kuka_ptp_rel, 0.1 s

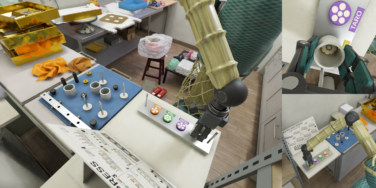R joints 120 5 47 99 -58 -52 -26, 692 110 67, 0 -1 -100, -100 -10 1, 52. Torso joints 699. Camera 1092 81 567, -56 -42 -72, -65 76 7

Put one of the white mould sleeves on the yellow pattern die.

PTP_REL {A1 -0.15, A2 -0.09, A3 -0.14, A4 -0.03, A5 -0.10, A6 0.19, A7 0.05}
GRIP(42.1)
